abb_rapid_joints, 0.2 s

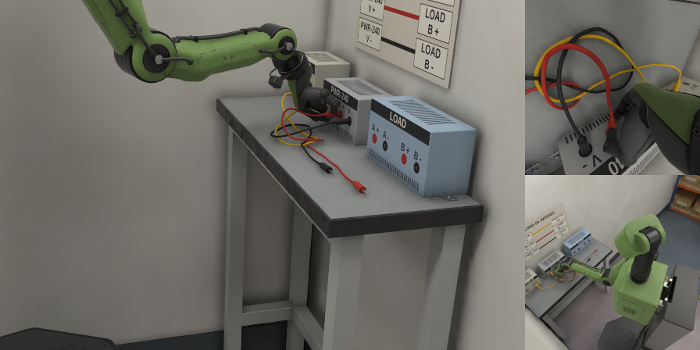R joints 24 -1 72 -54 -111, 668 -193 44, 71 -55 -45, 19 76 -63, 2, tips 18 34 106, 19 57 108, 7 45 63, -10 43 56. Torso joints 759. Base. Camera -295 -1323 460, 53 77 -36, 83 -55 4
MoveAbsJ [24.4,-1.1,71.7,-53.6,-111.3], vmax, fine, tool0;
g_MoveTo 1.7;
Set_thumb [17.7,34.4,106.0];
Set_index [19.1,57.3,107.8];
Set_middle [6.6,45.0,62.8];
Set_ring [-10.0,42.7,55.9];
Set_torso [759.2];
Set_base [0.0,0.0,0.0];

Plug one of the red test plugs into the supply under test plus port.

MoveAbsJ [26.2,-0.8,69.2,-52.4,-111.2], vmax, fine, tool0;
g_MoveTo 0.0;
Set_thumb [19.6,55.2,93.2];
Set_index [22.4,38.2,94.8];
Set_middle [6.6,45.0,63.4];
Set_ring [-10.0,42.8,55.8];
Set_base [0.1,0.0,0.0];
